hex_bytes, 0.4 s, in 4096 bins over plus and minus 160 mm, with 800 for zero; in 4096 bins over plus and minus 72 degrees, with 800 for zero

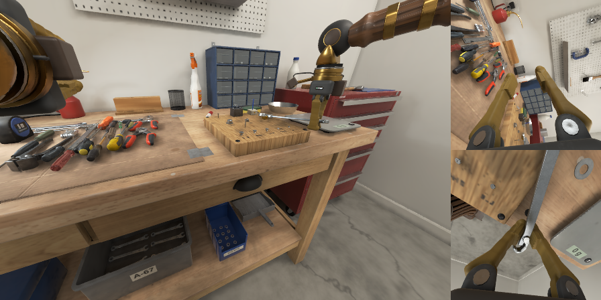R 267 131 434, 2 100 -2, 69 -1 72, 1. L -230 -10 236, -45 0 89, 0 -100 0, 36. Camera 171, 0 45 89, 100 -1 0

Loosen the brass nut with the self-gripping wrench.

81E8517F88027FF7D0FFD8008007FF800800800A3D
